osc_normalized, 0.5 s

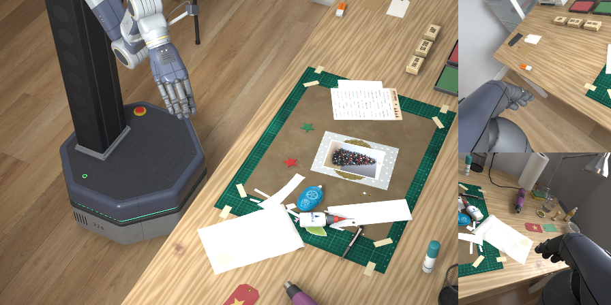R 476 -364 252, 15 1 -99, 74 -67 11, 96, tips 15 -12 123, 21 106 124, 4 106 125, -13 107 122, -28 104 102. L 448 99 263, 5 -15 -99, -44 -89 11, 96, tips 15 12 123, 21 -106 124, 4 -106 125, -13 -107 122, -28 -104 102. Camera 1207 -1495 1495, -32 60 -73, 89 46 -2

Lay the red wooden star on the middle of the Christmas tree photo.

[0.002, 0.001, 0.001, 0.000, 0.000, 0.000, -0.54, 0.000, 0.000, 0.000, -0.034, 0.000, 0.000, 0.013, -0.376, -0.237, 0.013, -0.412, -0.204, 0.038, -0.341, -0.023, 0.002, 0.000, -0.002, 0.000, 0.000, 0.000, -1.00, 0.000, 0.000, 0.000, 0.000, 0.000, 0.000, 0.000, 0.000, 0.000, 0.000, 0.000, 0.000, 0.000, 0.000, 0.000]
